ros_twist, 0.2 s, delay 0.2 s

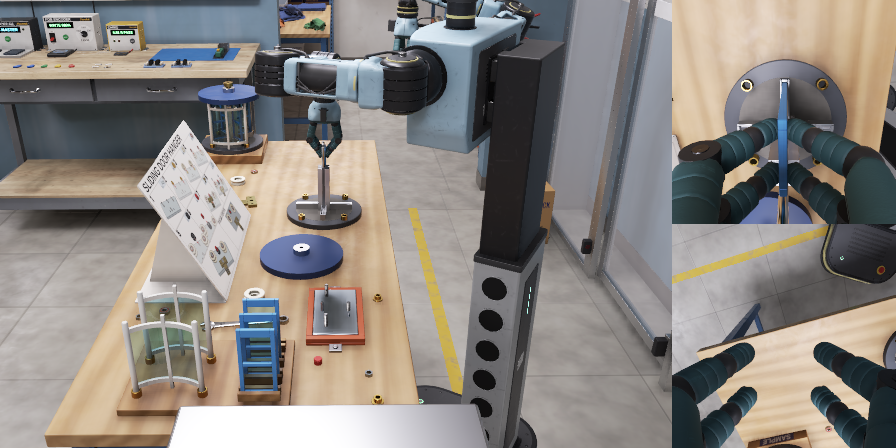R 366 -410 321, 2 2 -100, -26 96 1, 40, tips 19 -28 131, 19 28 131, -19 28 131, -19 -29 131. L 416 -42 164, 1 1 -100, -89 -46 -2, 0, tips 19 7 131, 19 -9 131, -19 -8 131, -19 8 131. Base. Camera -458 1372 755, 46 -77 -44, -86 -51 -1

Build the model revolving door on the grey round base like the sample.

right_twist: {linear: {x: 0.000, y: 0.000, z: 0.000}, angular: {x: 0.00, y: 0.00, z: 0.00}}
right_gripper: {position: 0.040}
right_thumb: {thumb_x: 0.000, thumb_y: 0.000, thumb_z: 0.000}
right_index: {index_x: 0.000, index_y: 0.000, index_z: 0.000}
right_middle: {middle_x: 0.000, middle_y: 0.000, middle_z: 0.000}
right_ring: {ring_x: 0.000, ring_y: 0.000, ring_z: 0.000}
left_twist: {linear: {x: 0.001, y: -0.003, z: -0.013}, angular: {x: 0.00, y: 0.00, z: 0.00}}
left_gripper: {position: 0.000}
left_thumb: {thumb_x: 0.000, thumb_y: 0.000, thumb_z: 0.000}
left_index: {index_x: 0.000, index_y: 0.000, index_z: 0.000}
left_middle: {middle_x: 0.000, middle_y: 0.000, middle_z: 0.000}
left_ring: {ring_x: 0.000, ring_y: 0.000, ring_z: 0.000}
cmd_vel: {linear: {x: 0.000, y: 0.000}, angular: {z: 0.00}}
